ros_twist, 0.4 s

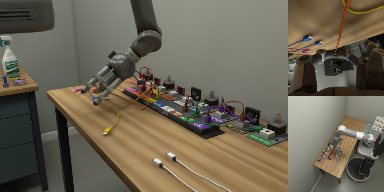R 394 174 61, -58 40 -71, -68 -72 15, 4, tips 0 -16 158, 30 94 176, 0 11 161, -30 94 176. Base. Camera -84 -749 378, 57 76 -31, 80 -60 -1

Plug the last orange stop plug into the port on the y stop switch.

twist: {linear: {x: 0.017, y: -0.028, z: 0.123}, angular: {x: -0.25, y: -0.88, z: -0.35}}
gripper: {position: 0.000}
thumb: {thumb_x: 0.000, thumb_y: 0.003, thumb_z: -0.001}
index: {index_x: 0.000, index_y: 0.000, index_z: 0.000}
middle: {middle_x: 0.000, middle_y: 0.000, middle_z: 0.000}
ring: {ring_x: 0.000, ring_y: 0.002, ring_z: 0.000}
cmd_vel: {linear: {x: 0.000, y: 0.000}, angular: {z: 0.000}}
